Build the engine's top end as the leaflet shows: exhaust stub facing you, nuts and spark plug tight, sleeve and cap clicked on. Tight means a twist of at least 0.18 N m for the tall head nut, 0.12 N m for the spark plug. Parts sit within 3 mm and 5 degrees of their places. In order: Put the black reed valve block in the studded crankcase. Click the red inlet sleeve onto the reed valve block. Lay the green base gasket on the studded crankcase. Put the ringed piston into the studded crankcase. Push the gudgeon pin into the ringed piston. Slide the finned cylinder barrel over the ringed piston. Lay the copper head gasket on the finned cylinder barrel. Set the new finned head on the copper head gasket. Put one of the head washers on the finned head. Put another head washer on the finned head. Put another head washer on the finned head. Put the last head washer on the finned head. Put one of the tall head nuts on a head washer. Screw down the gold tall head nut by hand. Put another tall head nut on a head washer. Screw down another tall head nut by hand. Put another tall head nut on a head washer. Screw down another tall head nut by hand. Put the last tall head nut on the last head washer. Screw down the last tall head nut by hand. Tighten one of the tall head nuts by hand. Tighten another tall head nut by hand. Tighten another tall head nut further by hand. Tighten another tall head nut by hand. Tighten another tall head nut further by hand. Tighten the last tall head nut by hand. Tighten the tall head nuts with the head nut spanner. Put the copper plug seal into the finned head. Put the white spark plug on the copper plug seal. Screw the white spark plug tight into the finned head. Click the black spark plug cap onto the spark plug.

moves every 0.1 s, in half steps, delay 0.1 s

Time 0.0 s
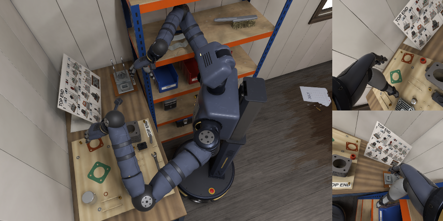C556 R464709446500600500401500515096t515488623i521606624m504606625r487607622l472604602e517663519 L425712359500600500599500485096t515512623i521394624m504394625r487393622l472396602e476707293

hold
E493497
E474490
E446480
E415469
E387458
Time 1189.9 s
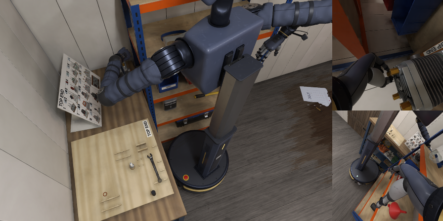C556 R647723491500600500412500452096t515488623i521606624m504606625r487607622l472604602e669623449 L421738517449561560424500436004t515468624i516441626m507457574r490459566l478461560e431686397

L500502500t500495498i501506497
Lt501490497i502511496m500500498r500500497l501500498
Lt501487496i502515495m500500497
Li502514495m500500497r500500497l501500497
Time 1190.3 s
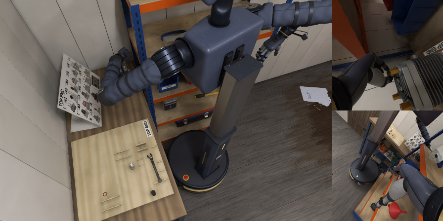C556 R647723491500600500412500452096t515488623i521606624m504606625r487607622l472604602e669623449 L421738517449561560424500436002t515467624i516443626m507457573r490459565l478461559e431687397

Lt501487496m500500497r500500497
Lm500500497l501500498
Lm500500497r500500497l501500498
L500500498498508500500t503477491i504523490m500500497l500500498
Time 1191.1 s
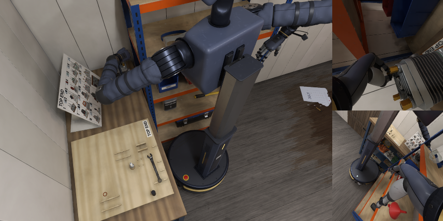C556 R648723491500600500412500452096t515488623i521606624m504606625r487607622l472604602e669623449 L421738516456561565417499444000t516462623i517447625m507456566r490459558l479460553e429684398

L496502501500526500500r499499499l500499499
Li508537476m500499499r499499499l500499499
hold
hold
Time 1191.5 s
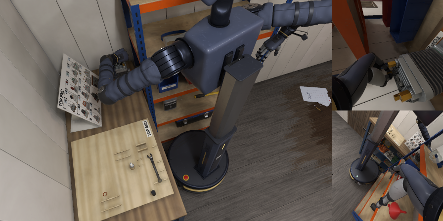C556 R647723491500600500412500452096t515488623i521606624m504606625r487607622l472604602e669623449 L421738516468561572409499459000t518461622i516445625m507455564r490458557l478459552e431687400

L499502502500516500500t502467482i509538475m500500499
L497502503500528500500
L499502502500522498500
hold
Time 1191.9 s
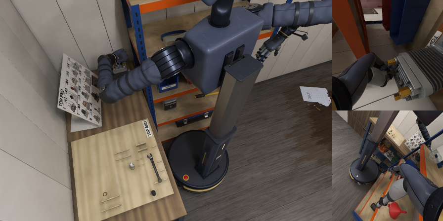C556 R647723491500600500412500452096t515488623i521606624m504606625r487607622l472604602e669623449 L421737516475561575405499469000t518461622i516444626m507455563r490457556l477459551e432688402

Lt501469483i509539474
Lt502466481i509538475
hold
L502504501500504500500
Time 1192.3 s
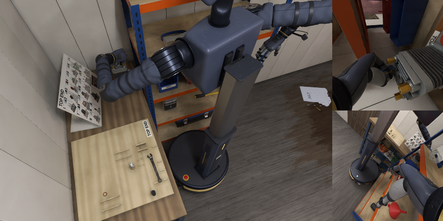C556 R647723491500600500412500452096t515488623i521606624m504606625r487607622l472604602e669623449 L421737516478561576404500472000t519460622i516445625m507455563r490457556l477459551e432688403

L500504502500518500500
L500504502498528500500
L500506500498520500500
hold
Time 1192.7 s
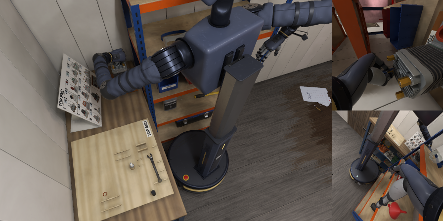C556 R647723491500600500412500452096t515488623i521606624m504606625r487607622l472604602e669623449 L420737517488561578401500485000t522459622i516446625m507455563r490457556l477459551e432687407

L504510499i509539475
hold
hold
L500500502500500500500
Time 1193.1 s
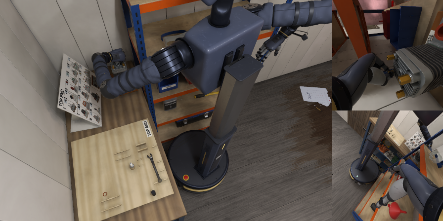C556 R647723491500600500412500452096t515488623i521606624m504606625r487607622l472604602e669623449 L420736516489561579401500486000t524458622i516445626m507455563r490457556l477459551e432687408

Li509541474
Lr500499499l500500499
Lt497470483
hold
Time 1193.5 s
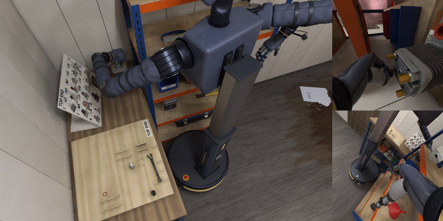C556 R647723491500600500412500452096t515488623i521606624m504606625r487607622l472604602e669623449 L420736517488561579401499486000t524456621i516444626m507455563r490457556l477459551e432687408

L502500500500500500500
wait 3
Lt498476488i507534482
Lt499492497i502512496
Lt500501500i500499500
Lt500501500i500498500
L499502502t498504500i499494499m500500501r500501501l500500501
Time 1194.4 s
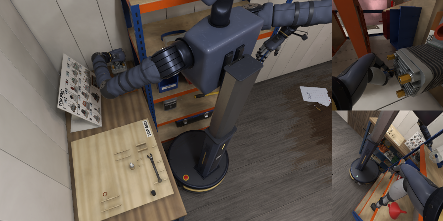C556 R647723491500600500412500452096t515488623i521606624m504606625r487607622l472604602e669623449 L420736516488561579401499486000t525458622i516443626m507455563r490456555l477459550e432687408

Lt495513502i499489499m500501505r500502504l501501504
Lt492519502i499487499m500501503l501502506
Lt492518502i500492500m499501506r500502506l501501504
Lt495506501i500498500m499500504r500501503
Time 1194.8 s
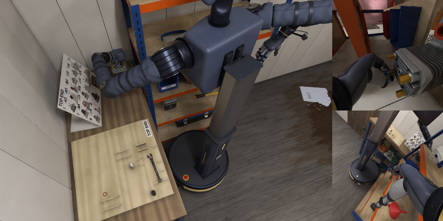C556 R647723491500600500412500452096t515488623i521606624m504606625r487607622l472604602e669623449 L420736517489561579401499486011t520470624i515432625m507456566r490458559l478460554e432687408

L500500500i500501500m500500506r500500502l501500502
Lt500497500m500500502r500500502
Lm500500502
Lt500499500m500500502r500500502l500500502
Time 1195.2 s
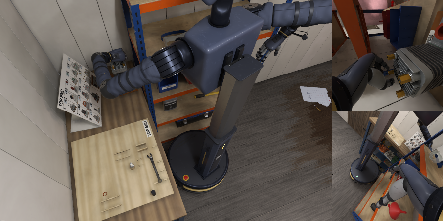C556 R647723491500600500412500452096t515488623i521606624m504606625r487607622l472604602e669623449 L420736517488561579401499486018t515476624i515430625m506457572r490459563l479460557e432687408

Li500501500r500500502
Lr500500502
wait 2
L504506501498488499500
L510510500498474499500
L510508500498468500500
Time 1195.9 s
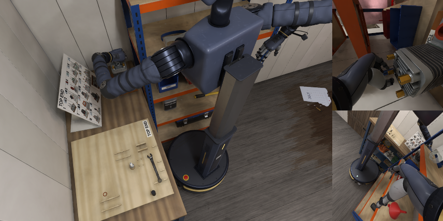C556 R647723491500600500412500452096t515488623i521606624m504606625r487607622l472604602e669623449 L420737517486561578402500483017t515476624i515430625m506457574r490459566l478460559e432687407

L506502499498468500500
L502498501498470499500
L503500503498470499500
L503500503498468499500e485478487
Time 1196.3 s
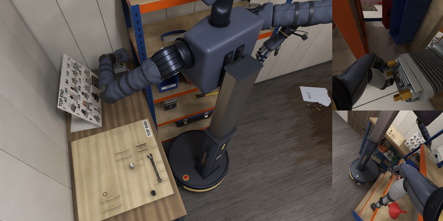C556 R647723491500600500412500452096t515488623i521606624m504606625r487607622l472604602e669623449 L421738517469563571408499460017t515475624i515430625m506457574r490459566l478460559e432687401

L504498501500470498500
L502498500500482500500
L502498500
hold
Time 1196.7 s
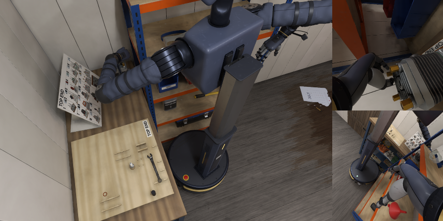C556 R647723491500600500412500452096t515488623i521606624m504606625r487607622l472604602e669623449 L421738517456564563418499443017t515475624i515430625m506457574r490459566l478460559e429683399

hold
hold
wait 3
Lt500495500i500505500
hold
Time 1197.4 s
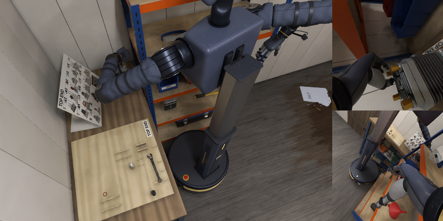C556 R647723491500600500412500452096t515488623i521606624m504606625r487607622l472604602e669623449 L421738517456564563418499443017t515475625i515431626m506457574r490459566l478460559e429683399

Lt500495500i500506500
Lt500495500i501506500
Li501506500
Lt500495500i501506500
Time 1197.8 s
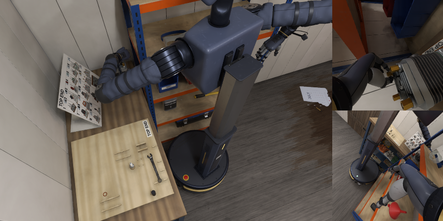C556 R647723491500600500412500452096t515488623i521606624m504606625r487607622l472604602e669623449 L421738517456564563418499443006t515469625i516438626m506457574r490459566l478460559e429683399

Lt499497500i500506500
Lt499500500i500506500
Lt500495498i500504498
Lt501490497i502508497m500500498r500500498l501500499
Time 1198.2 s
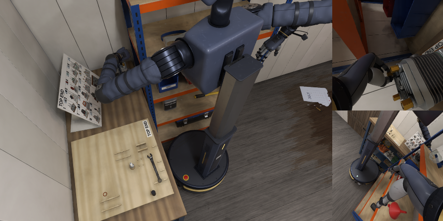C556 R647723491500600500412500452096t515488623i521606624m504606625r487607622l472604602e669623449 L421738517456564563418499443003t515468625i516443627m506457574r490459566l478460559e429683399

Lt501485495i502512495m500500497r500500497l501500497
L500500500i502513495m500500497r500500497
Lt501486496m500500497r500500497l501500498
Lm500500497r500500497l500500498
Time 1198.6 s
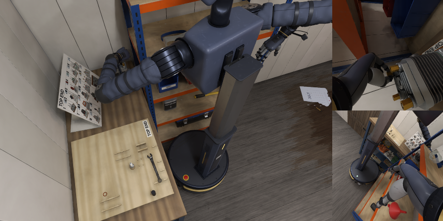C556 R647723491500600500412500452096t515488623i521606624m504606625r487607622l472604602e669623449 L421738517456564563418499443001t515466624i516443626m507456571r490460563l479460556e429683399

Lm500500497l500500498
Lm500500497r500500497l500500498
hold
Lm500500497r500499497l500499498
hold
L500500498500508500500t502476491i504522490m500499498
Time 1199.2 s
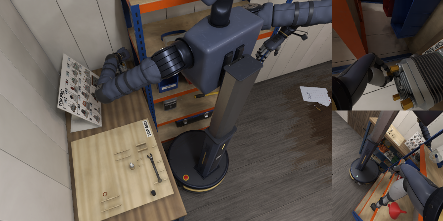C556 R647723491500600500412500452096t515488623i521606624m504606625r487607622l472604602e669623449 L421738517456564563418499443001t515466624i516443625m507456566r490459558l479460553e429683399

L498502499500524500500t504464482i507534480r499498500l500499499
L498502499500534498500t505460478i508538476m500499499r499498499
L496502499500536498500t505464480
L498502500500530500500m500500499
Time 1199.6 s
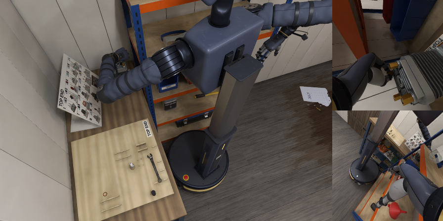C556 R647723491500600500412500452096t515488623i521606624m504606625r487607622l472604602e669623449 L421738516465564569411500455000t516461623i517447624m507455564r490457557l478459552e430686400

hold
Lt503465480
hold
L502502501
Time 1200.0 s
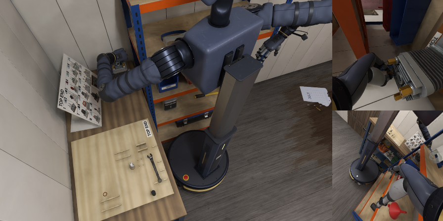C556 R647723491500600500412500452096t515488623i521606624m504606625r487607622l472604602e669623449 L421737516475564573406500467000t517461623i516445625m507455563r490457556l478459551e431687403

L502502501498510500500
L500502500498524500500
L500502500500526500500
hold
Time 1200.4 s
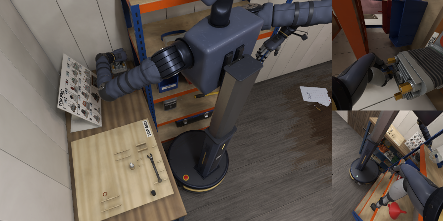C556 R647723491500600500412500452096t515488623i521606624m504606625r487607622l472604602e669623449 L421737516478564574404499472000t517462623i516444625m507455563r490457556l478459551e431687405

Lt501466481i508539475r500500499l500500499
L504502501t501466481i509539475
hold
Lt502467482i508535478l501500500
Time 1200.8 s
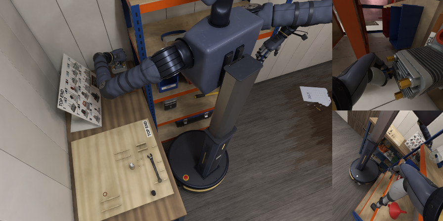C556 R647723491500600500412500452096t515488623i521606624m504606625r487607622l472604602e669623449 L421737516485564576402499480000t519460623i516446625m507455563r490457556l476459551e431687407

Lt500483493i503519492
Lt500501500i500500499l500500501
Lt499502500i499499500
Lt498506500i497496499m500501503r500501503l501501502
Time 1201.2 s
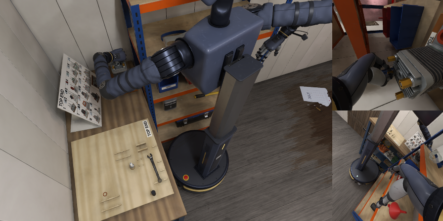C556 R647723491500600500412500452096t515488623i521606624m504606625r487607622l472604602e669623449 L421737516485564576402499481000t519462623i518444625m507455563r490457556l476459551e431687407

Lt497513501i497487500m500501506r500502506l502502505
Lt496513501i498488500m500500506r500503506l502502505
Lt497508501m500500503r500501506l501501505
Lm499500502r500500502l501500502
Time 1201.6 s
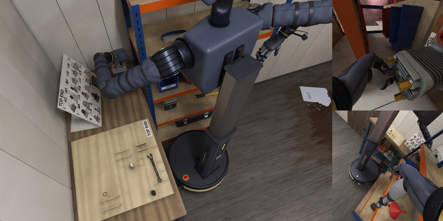C556 R647723491500600500412500452096t515488623i521606624m504606625r487607622l472604602e669623449 L421738517485564575402499481016t516475624i515432625m507456569r490460562l478461556e431687407

Lm499500502r500500502l501500502
Lr500500502
Lm500500502
Lm500500502l500500501
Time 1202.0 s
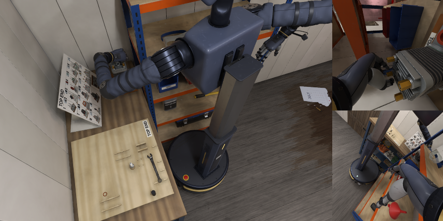C556 R647723491500600500412500452096t515488623i521606624m504606625r487607622l472604602e669623449 L421738517485564575402499481018t515476624i515430625m506456571r490460565l479461559e431687407

Lm500500502r500500501
Lm500500502
hold
hold
L502500500500486500500e494494485
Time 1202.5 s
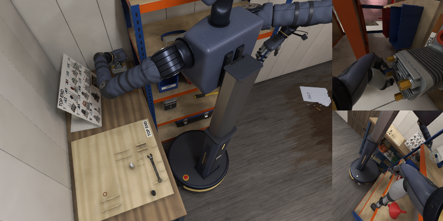C556 R647723491500600500412500452096t515488623i521606624m504606625r487607622l472604602e669623449 L421738517485564575402499481018t515476624i515430625m506456574r490460566l479461560e431687407

L502500501500470500500
L504500501500464500500
L504498501500462500500
L504500499500462500500
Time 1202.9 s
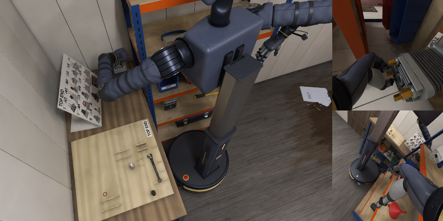C556 R647723491500600500412500452096t515488623i521606624m504606625r487607622l472604602e669623449 L421738517469564570408499460018t515476624i515430625m506456574r490460566l479461560e431686402

L504500501500464500500
L505498503500468500500
L507496503502474500500e499498496
L507498503502482500500
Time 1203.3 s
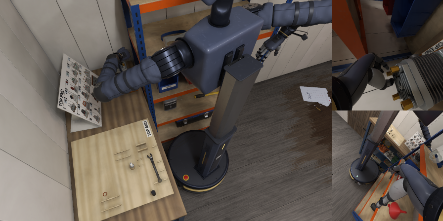C556 R647723491500600500412500452096t515488623i521606624m504606625r487607622l472604602e669623449 L421737517452564560421499438018t515476624i515430625m506456574r490460566l479461560e428681399

hold
L498498500500496500500
L498500499
hold
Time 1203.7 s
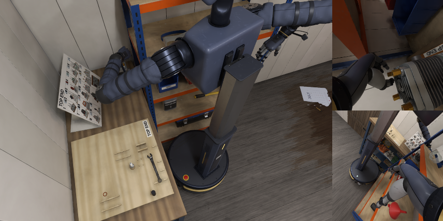C556 R647723491500600500412500452096t515488623i521606624m504606625r487607622l472604602e669623449 L422737517449564557425500433018t515476624i515430625m506456574r490460566l479461560e429684398

hold
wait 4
L500476500
L500454498499496496500
L501462494495488487500
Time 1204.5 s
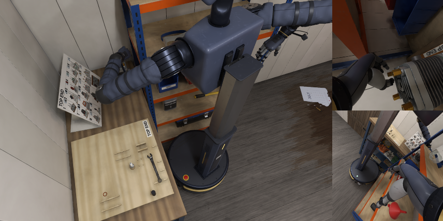C556 R647723491500600500412500452096t515488623i521606624m504606625r487607622l472604602e669623449 L422736517449564557425500433018t515476624i515430625m506456574r490460566l479461560e429684398

L504484489491480478500
L505494487488476476500
L503496487488474476500
L503496487488474474500
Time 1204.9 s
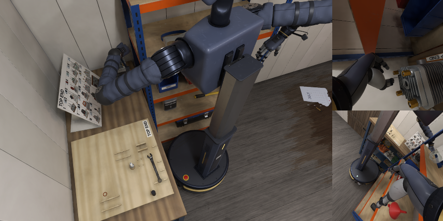C556 R647723491500600500412500452096t515488623i521606624m504606625r487607622l472604602e669623449 L422731514451574546435505424018t515476624i515430625m506456574r490460566l479461560e429684396

L501496487488474474500
L501496487490474474500
L501496485490474474500
L503496485488476476500
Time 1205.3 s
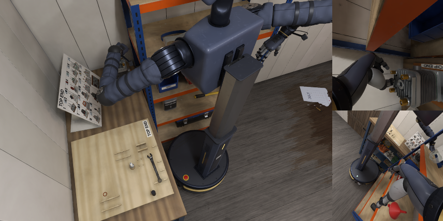C556 R647723491500600500412500452096t515488623i521606624m504606625r487607622l472604602e669623449 L423730511460586531453510412018t515476624i515430625m506456574r490460566l479461560e431686397

L503498487488476476500
L501498487488474474500
L501498487488474474500
L499496486490476476500
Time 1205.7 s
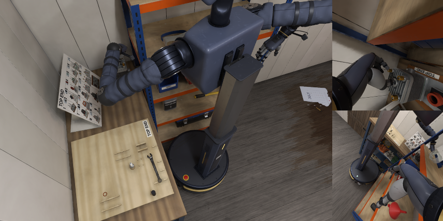C556 R647723491500600500412500452096t515488623i521606624m504606625r487607622l472604602e669623449 L424730507473595517472509404018t515476624i515430625m506456574r490460566l479461560e431686397

L499496486490476476500
L499498486488476476500
L501498487489478478500
L500498490492482481500e494494501
